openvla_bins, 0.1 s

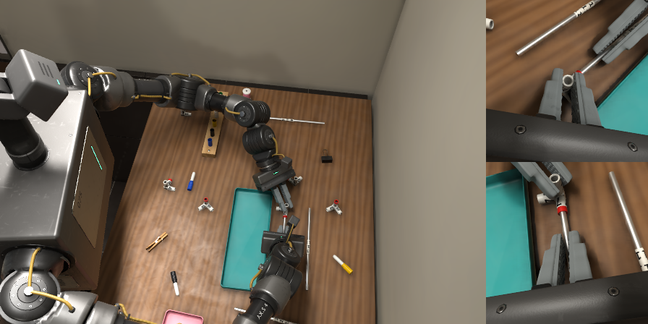R 116 195 1326, 11 -24 96, 99 11 -9, 7. L 126 126 1359, 39 91 17, -86 42 -29, 11. Base. Camera 2022, 0 -57 -82

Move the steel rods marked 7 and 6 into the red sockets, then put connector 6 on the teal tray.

128 127 129 129 127 128 1 128 129 127 127 128 129 0 128 128 128
